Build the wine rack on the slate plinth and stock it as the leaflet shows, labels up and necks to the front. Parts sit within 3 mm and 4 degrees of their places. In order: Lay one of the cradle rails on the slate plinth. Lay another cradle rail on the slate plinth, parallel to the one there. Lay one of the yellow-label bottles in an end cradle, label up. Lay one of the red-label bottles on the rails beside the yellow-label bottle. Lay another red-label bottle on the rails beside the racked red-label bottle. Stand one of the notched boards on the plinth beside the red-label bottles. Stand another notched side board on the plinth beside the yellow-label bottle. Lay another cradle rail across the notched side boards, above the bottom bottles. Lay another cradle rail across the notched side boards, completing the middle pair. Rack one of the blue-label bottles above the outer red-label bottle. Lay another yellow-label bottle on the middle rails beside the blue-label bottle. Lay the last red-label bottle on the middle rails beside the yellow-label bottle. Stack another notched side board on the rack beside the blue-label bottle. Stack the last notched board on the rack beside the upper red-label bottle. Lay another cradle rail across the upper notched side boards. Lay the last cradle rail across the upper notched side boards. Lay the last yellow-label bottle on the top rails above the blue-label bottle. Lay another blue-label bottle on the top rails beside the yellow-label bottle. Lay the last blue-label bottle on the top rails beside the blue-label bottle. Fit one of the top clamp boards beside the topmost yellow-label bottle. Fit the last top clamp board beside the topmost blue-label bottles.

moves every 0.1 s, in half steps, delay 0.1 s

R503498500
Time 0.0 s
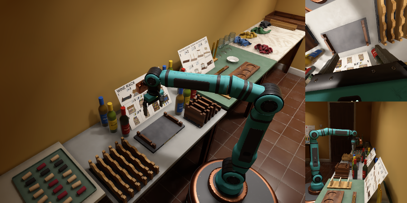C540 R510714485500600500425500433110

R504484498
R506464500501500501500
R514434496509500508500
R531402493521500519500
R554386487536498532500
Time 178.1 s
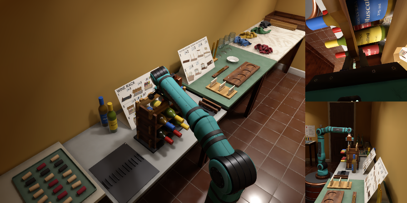C540 R532703489524594525428500569025

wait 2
R501484499
R501464499
R497428497499492501500
R492390494497480503500
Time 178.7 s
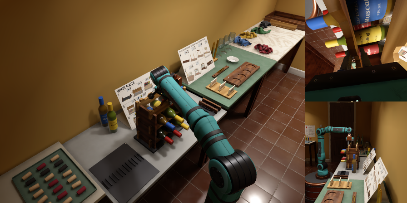C540 R532701489524594525428500569025

R478370491494458503500
R462368488491436502530
R443392490490416503500
R428422494488406504500
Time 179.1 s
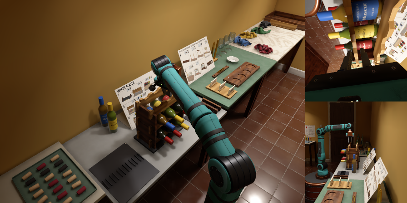C540 R529685489519595526418501557029

R415454499486400503500
R405482505486398501500
R397506510486396502500
R389524514486396500500
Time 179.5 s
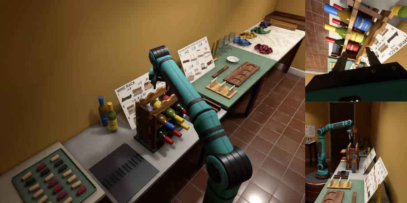C540 R518676488505597525401502512055

R386538517484396498500
R384546517482398495500
R385552517481398493500
R386554516482398490500
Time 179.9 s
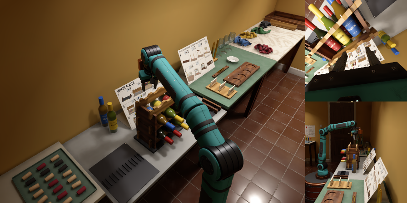C540 R502680491495598517408503460055

R387556516486398492500
R388558516489398491500
R389558518493398493500
R389558517494396492500
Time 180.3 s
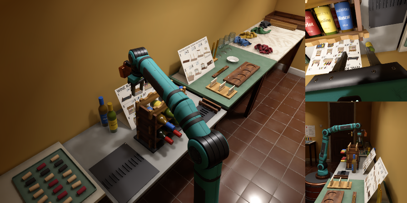C540 R485688494494600507441502419055

R390558520496396493500
R388558520498396494500
R388558521499398494500
R388558521499398494500
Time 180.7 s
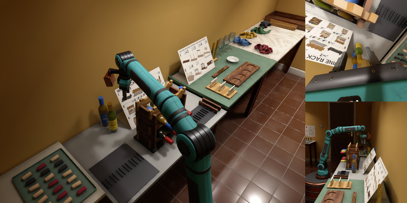C540 R469697497496600501490501401055

R391558521500400494500
R397558520501404496500
R411552517501418498500
R432542511501436498500
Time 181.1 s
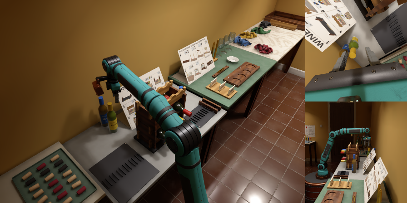C540 R452706500499600500541500409055

R455528509501458498500
hold
R492504501500490500500
hold
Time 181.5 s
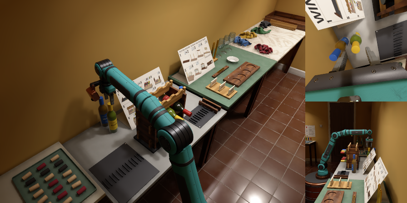C540 R443712502500600500565500424055

hold
hold
R501520498
R501544498
R501570498
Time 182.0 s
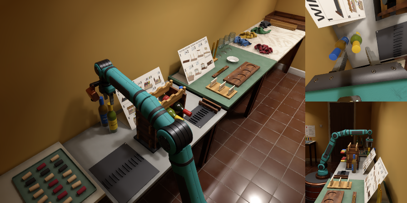C540 R443713502500600500566500425055

R501582498
R501572498
R501554498499502502460
R501532498499502502460
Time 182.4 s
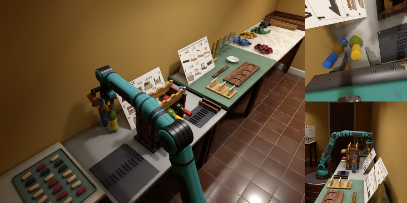C540 R443723502500600500566500425055

R501514498500502500460
R501504498500500500466
hold
hold
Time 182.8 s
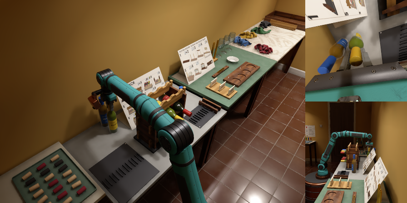C540 R443727502500600500565500424029

R501500498
R501480498
R501456498
R501422498
R505392494502502501500
R518390482498518499500
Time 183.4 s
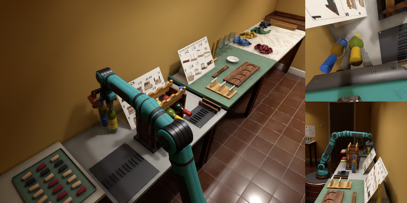C540 R443722502501600499565499424029

R536406465495536496500
R555424444490556494500
R569436429486570492500
R576442420481580492500
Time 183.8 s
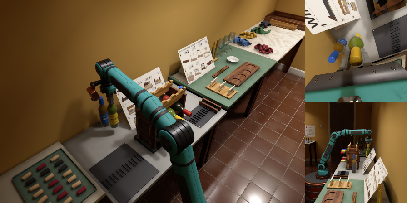C540 R447710499502600497555496416029

R578446417479586493500
R578450415478588495500
R576452415478588498500
R574452417476588498500
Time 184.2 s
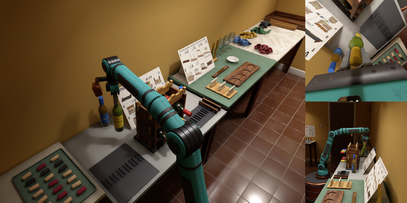C540 R457702487501599485516485402029

R570452417474586503500
R565452422472586506500
R560454426471584509500
R555448432469582513500
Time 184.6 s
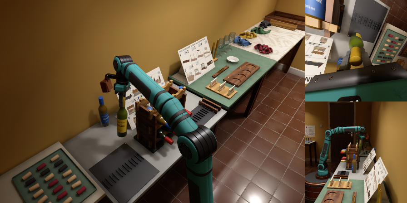C540 R468696475491596474473472408029

R550442442465580521500
R547428456463576527500
R549414469462572536500
R555406482461570541500
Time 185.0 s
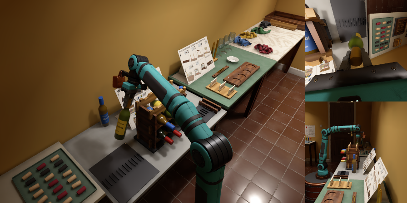C540 R475689466469589466442454432029

R562404491467568546500
R571412496471570548500
R577426496475570551500
R583444498481572551500
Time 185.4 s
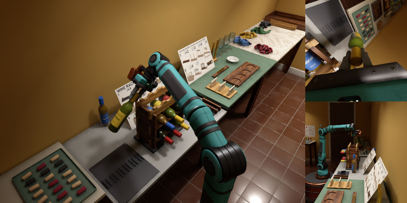C540 R483676464439573468437431465029

R588460499486572553500
R591478499491574552500
R595490498496574551500
R597504497501576551500
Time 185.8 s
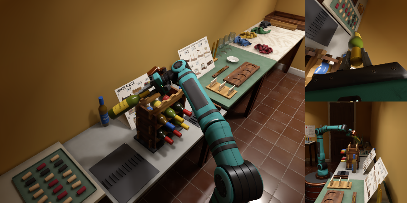C540 R496669464415551491449414493029

R602512496506576550500
R606522496511576548500
R609528496515576546500
R608534496519574543500
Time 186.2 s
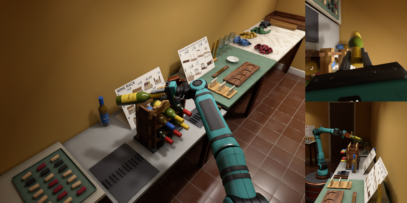C540 R510670464408529526472404507029

R602540494520570540500
R587542494518558531500
R568540495514544522500
R544528497510528515500
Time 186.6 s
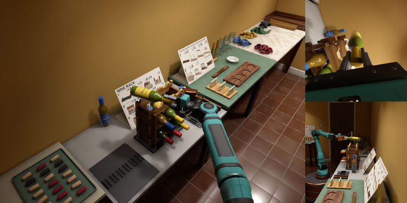C540 R525676464420508560494400504029

hold
R511504498
R506498499505502504500
hold
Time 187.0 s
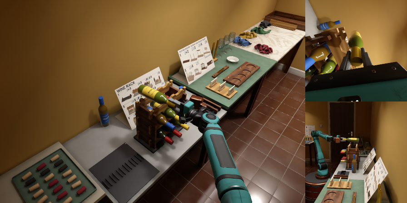C540 R530680463428503569498400502029

R501494498506500505500
hold
R502494499507500508500
hold
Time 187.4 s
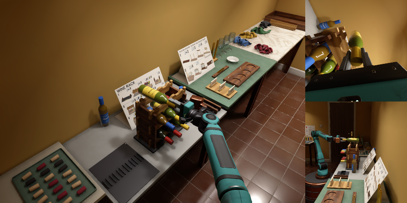C540 R530680463428502569499400501029

hold
hold
hold
R502494496505500506500
hold
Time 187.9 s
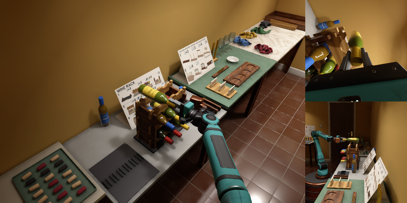C540 R530680463428501570499400501029

R503500498
R504510499502502506500
R506520500500506508500
R504528499
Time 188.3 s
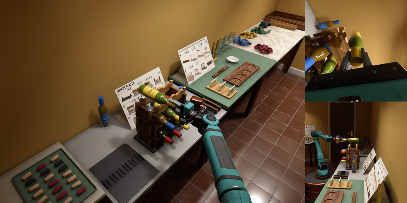C540 R530681463428500570500400500029

R504530499500506508500
R503534498
R504532499
R503524497
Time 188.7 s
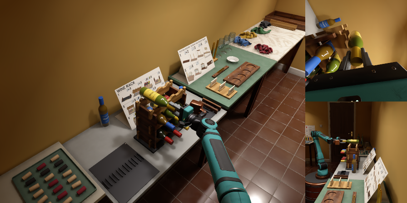C540 R531687463431500572502400502029

R503516497
R501508499
hold
hold
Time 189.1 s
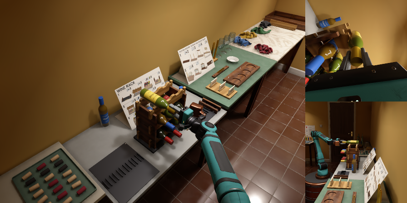C540 R531690463431499573503400501029

hold
R501496498503500503500
hold
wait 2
R502496499503500505500
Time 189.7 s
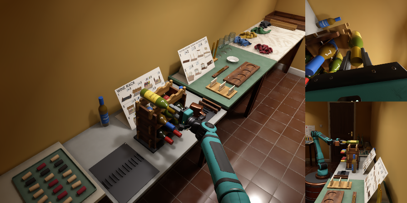C540 R531690463432498573503400501029

hold
hold
hold
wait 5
R502498498500500500521
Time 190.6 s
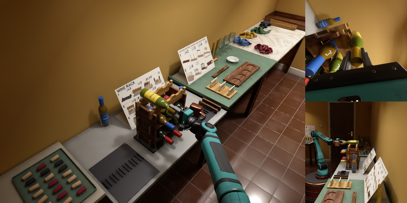C540 R531690463432498573504400501029

hold
hold
hold
R508500492498498500500
R522500479497498497500
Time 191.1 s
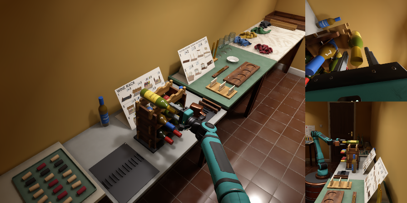C540 R531690463432498573504400501050

R541500455495496495500
R560496433494490493500
R565494416493480490500
R547488414485460481500
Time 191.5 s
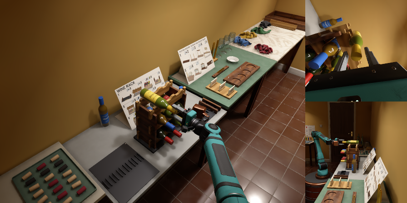C540 R535690459430500572502400503050

R519484418479442470514
R486478434474426458500
R462474452474418449500
R436468473476416442500
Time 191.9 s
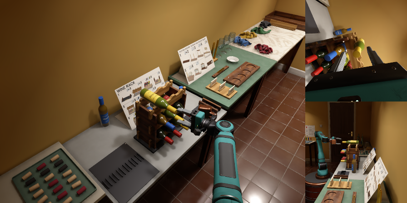C540 R540688446417514553489401509064

R414466492481418439500
R399468508487424438500
R389472519492430440500
R383480525499434441500
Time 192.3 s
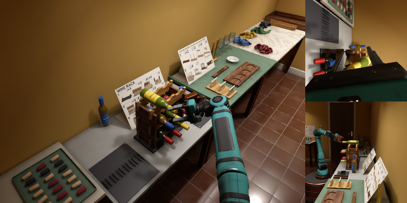C540 R529683443411544514457410509064

R376488529504434443500
R373496533511432444500
R365504539516426443500
R361512547521420445500
